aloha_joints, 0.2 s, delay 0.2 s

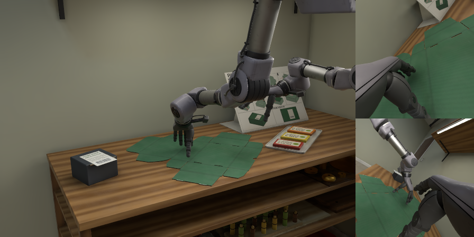R joints 0 -4 96 62 -76 -79, 428 -42 157, 16 49 -86, 26 81 52, 96, tips 15 -12 123, 26 105 124, 5 106 125, -16 106 122, -40 102 103. L joints 10 0 68 24 -47 -41, 508 213 28, 1 -1 -100, -87 49 -1, 96, tips 15 12 123, 26 -105 124, 5 -106 125, -16 -106 122, -40 -102 103. Torso joints 611. Base. Camera -661 849 525, 86 -44 -27, -46 -89 -3
[0.180, -0.002, 1.185, 0.422, -0.821, -0.716, 1.00, 0.015, 0.012, 0.123, 0.026, -0.105, 0.124, 0.005, -0.106, 0.125, -0.016, -0.106, 0.122, -0.040, -0.102, 0.103, -0.008, -0.063, 1.669, 1.087, -1.320, -1.373, 1.00, 0.015, -0.012, 0.123, 0.026, 0.105, 0.124, 0.005, 0.106, 0.125, -0.016, 0.106, 0.122, -0.040, 0.102, 0.103, 0.611, 0.000, 0.000, 0.000]

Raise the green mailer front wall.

[0.202, -0.003, 1.109, 0.443, -0.770, -0.748, 1.00, 0.015, 0.012, 0.123, 0.026, -0.105, 0.124, 0.005, -0.106, 0.125, -0.016, -0.106, 0.122, -0.040, -0.102, 0.103, -0.008, -0.062, 1.669, 1.088, -1.320, -1.373, 1.00, 0.015, -0.012, 0.123, 0.026, 0.105, 0.124, 0.005, 0.106, 0.125, -0.016, 0.106, 0.122, -0.040, 0.102, 0.103, 0.611, 0.000, 0.000, 0.000]
